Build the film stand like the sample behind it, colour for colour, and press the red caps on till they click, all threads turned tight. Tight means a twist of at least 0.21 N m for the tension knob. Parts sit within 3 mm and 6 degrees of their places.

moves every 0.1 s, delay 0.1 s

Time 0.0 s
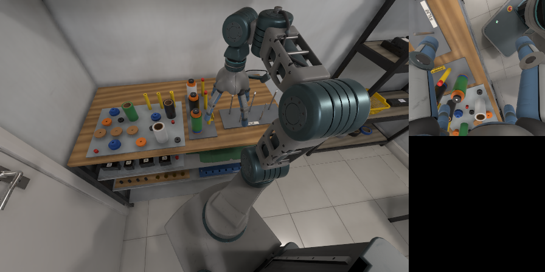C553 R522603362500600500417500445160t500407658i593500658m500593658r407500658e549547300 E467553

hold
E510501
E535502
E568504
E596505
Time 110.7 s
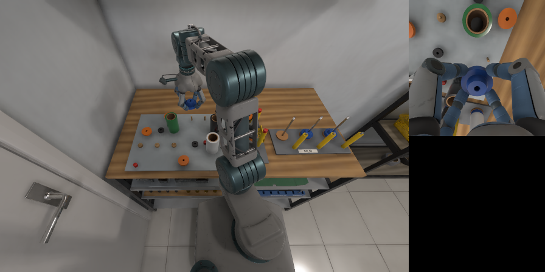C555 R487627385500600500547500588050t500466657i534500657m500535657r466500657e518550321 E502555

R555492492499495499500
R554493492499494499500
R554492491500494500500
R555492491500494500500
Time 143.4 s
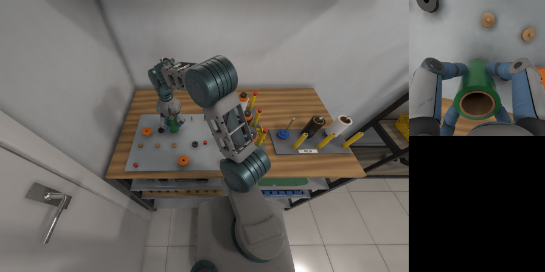C555 R460653379500600500411500546051t500465657i536500657m500535657r466500658e505559330 E502555

R524466498
R537468497500499500500
R546472496
R550475496
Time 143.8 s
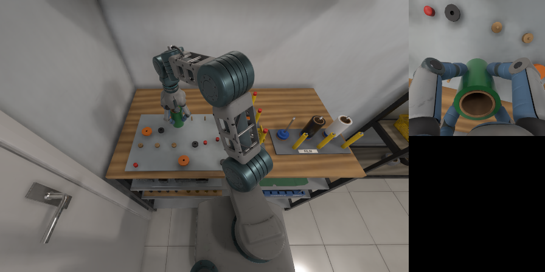C555 R470641378500600500411500546051t500465657i536500657m500535657r466500658e514553325 E502555

R550476496500499500500
R550477496
R550477496
R550477496499499499500
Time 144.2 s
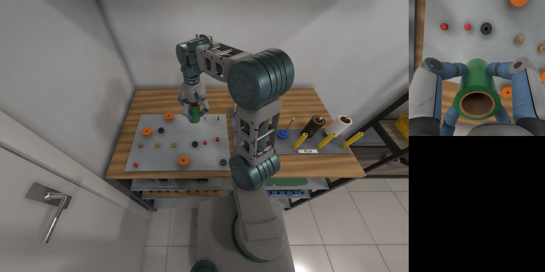C555 R491630377499600501410499544051t500465657i536500657m500535657r466500658e529548317 E502555

R550477496
R550477495
R550477496
R550477496500499500500
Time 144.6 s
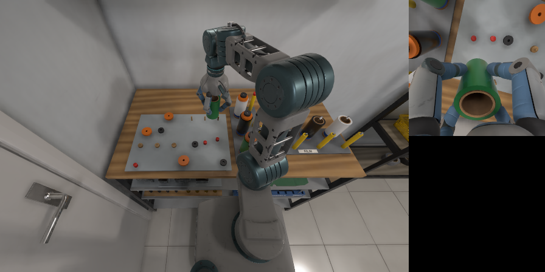C555 R512621375500600500410500544051t500465657i536500657m500535657r466500658e541546310 E502555

R551479496
R552482496500499499500
R553487496
R553493496
